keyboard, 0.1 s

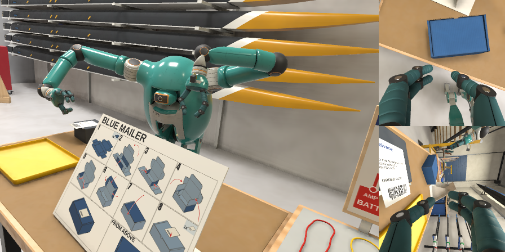R -507 294 1104, 78 8 -62, 6 -100 -6, 25, tips 0 -22 145, 12 20 146, -12 20 146. L 31 237 952, -11 94 -32, -94 1 35, 35, tips 0 26 145, 12 -25 147, -12 -25 147. Base. Camera 465, 3 29 96, 99 -10 0

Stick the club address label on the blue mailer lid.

B 2 -9 -1.1
